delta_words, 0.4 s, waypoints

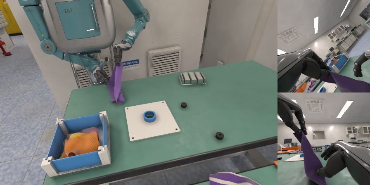R -213 447 769, 70 49 -52, -26 -51 -82, 39, tips 15 20 125, 21 74 126, 4 74 126. L -141 337 761, -17 74 -65, 20 67 72, 0, tips 14 -38 125, 23 -47 124, 5 -47 125. Base. Camera 503, -5 57 82, 100 8 0

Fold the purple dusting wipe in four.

R down 2 away 2 tipaway 0 close 16t500508500i500490500m500490500 L right 0 tipaway 0t503479492i497511495m500506497 B500501500
